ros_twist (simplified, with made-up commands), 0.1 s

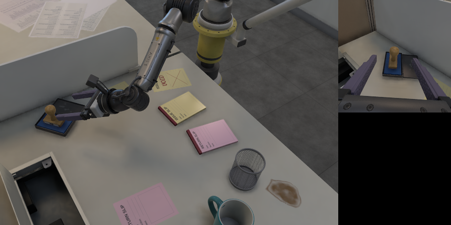R 665 128 117, 56 -70 -45, -78 -62 0, 80. Camera 801 792 801, -40 -53 -74, -83 56 5

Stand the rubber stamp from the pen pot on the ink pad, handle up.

finished: true
